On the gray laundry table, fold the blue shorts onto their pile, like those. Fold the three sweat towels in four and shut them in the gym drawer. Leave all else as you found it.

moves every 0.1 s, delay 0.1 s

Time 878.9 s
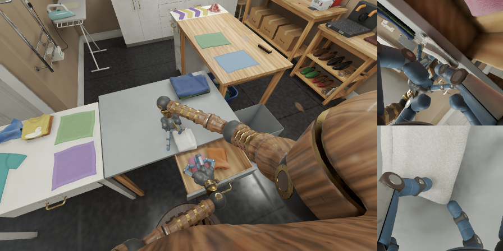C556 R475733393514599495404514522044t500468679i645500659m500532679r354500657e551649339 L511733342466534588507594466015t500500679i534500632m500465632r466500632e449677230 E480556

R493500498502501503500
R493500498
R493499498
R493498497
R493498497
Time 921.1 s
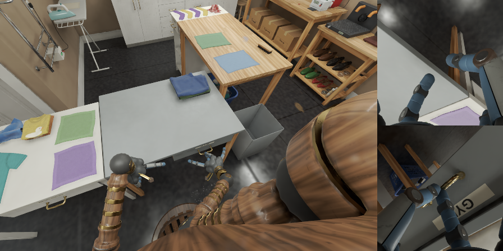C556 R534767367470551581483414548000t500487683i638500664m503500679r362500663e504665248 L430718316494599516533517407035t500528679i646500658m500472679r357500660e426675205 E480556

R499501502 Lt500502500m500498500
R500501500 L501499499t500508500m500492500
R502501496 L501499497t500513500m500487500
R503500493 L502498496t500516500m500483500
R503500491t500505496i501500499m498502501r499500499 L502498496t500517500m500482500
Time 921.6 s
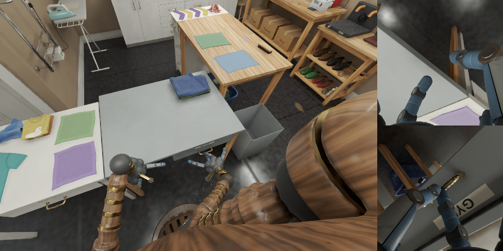C556 R534767365470551581483414548000t500488683i638500664m502502680r362500663e504665247 L430718315494599516533517407055t500538679i646500658m500463679r357500660e426675204 E480556

R504499490t500485504i503500498m498524508r497500498 L502498495t500518500m500481500
R504498489t500441507i506500495m498568510r495500497 L502498495t500518500m500481500
R504498488t500412500i506500495m498599500r495500496 L502498495t500517500m500481500
R505498488t500428493i504500496m499579493r496500496e496497498 L502498495t500517500m500482500
R506497488499500500500t500458489i505500496m500551487e495497498 L502498495t500517500m500482500
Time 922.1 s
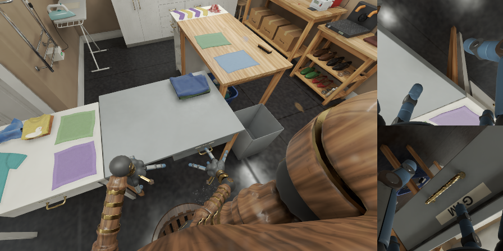C556 R536767359470551581483414547138t500417688i642500661m500575690r357500660e503664244 L431717313494598516533517407111t500566679i646500658m500435679r357500660e425675202 E480556

R506497488497500499500t500482493m500523492r495500496e494496496 L502497495t500517500m500482500
R505497487496500499500i503500497r495500496 L502497494t500517500m500482500
R505496487497500499500i501500499 L502497494t500518500m500482500
R507494487497500499500r497500497 L502497494t500516500m500482499
R508494487496500499500t500501500 L503497494t500514500m500482499
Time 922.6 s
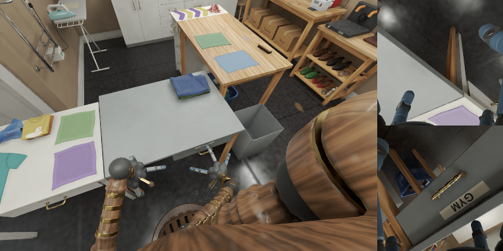C556 R539764352471556578481417553195t500388679i646500657m500609679r355500658e500661241 L432715310494598516533517407173t500597679i646500658m500404679r357500660e424674199 E480556

R508494488496500499500 L503497494t500510500m500486499
R508493488497500499500 L502497494t500507500
R508493488497500498500e493495497 L502497494t500505499
R507493488497500498500 L503497494t500503500
R507492488497500499500 L503497494t500501500
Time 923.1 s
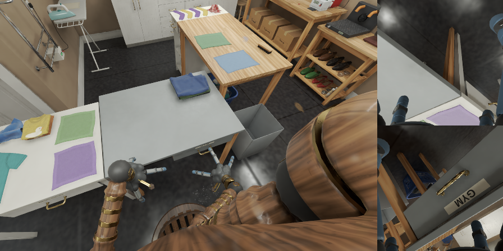C556 R543761346473561574479421558195t500390679i646500657m500609679r354500657e497660238 L433714308494598516533517407195t500609679i646500658m500390678r357500660e423673197 E480556

R507492488496500499500 L502497494
R508492489496500499500 L502498494
R507492489497500499500 L502498494
R506492489497500499500 L502497495
R506492490497500499500e493496499 L502497495
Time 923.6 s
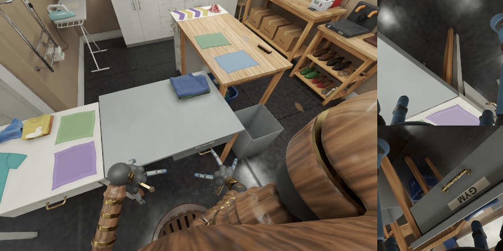C556 R546757339474567569477426563195t500390679i646500657m500609679r354500657e494657235 L433713305494598516533517407195t500610679i646500658m500390678r357500660e422672195 E480556

R507492491497500499500 L503497495
R506492491497500499500 L503497495
R505493491497500499500 L502498495
R505493492498500499500 L502498495
R505493493498500499500 L502498495
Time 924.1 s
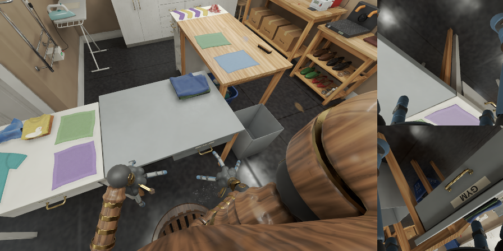C556 R549753334476572566476430567195t500390679i646500657m500609679r354500657e492655234 L434712302494598516533517407195t500610679i646500658m500390678r357500660e422672193 E480556

R505493494498500499500 L502498495
R504494494498500500500 L502498496
R504495495498500500500 L502498497
R502497497
hold
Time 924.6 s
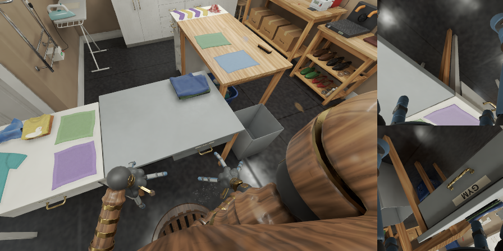C556 R551750332477574563475433570195t500390679i646500657m500609679r354500657e491654233 L435711301494598516533517407195t500610679i646500658m500390678r357500660e421671191 E480556

R501500499
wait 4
L502500500
hold
L502499500
hold
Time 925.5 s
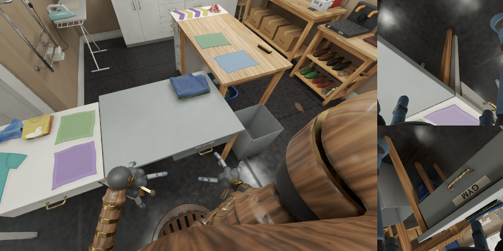C556 R551750331477574563475433570195t500390679i646500657m500609679r354500657e491654233 L435711301494599516533517407195t500610679i646500658m500390678r357500660e421671192 E480556

hold
hold
hold
hold
hold
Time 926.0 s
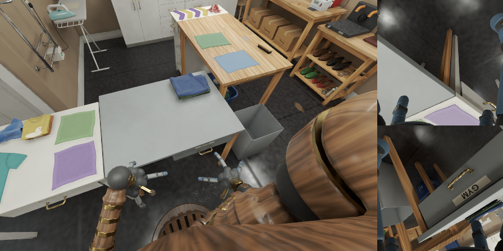C556 R551750331477574563475433570195t500390679i646500657m500609679r354500657e491654233 L435711301494599516533517407195t500610679i646500658m500390678r357500660e421671192 E480556

hold
hold
hold
hold
hold
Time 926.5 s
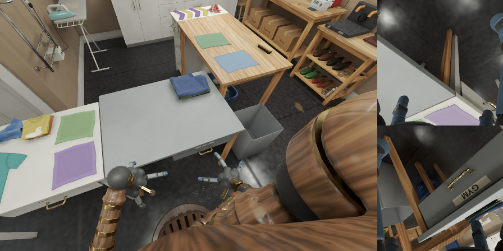C556 R551750331477574563475433570195t500390679i646500657m500609679r354500657e491654233 L435711301494599516533517407195t500610679i646500658m500390678r357500660e421671192 E480556

done
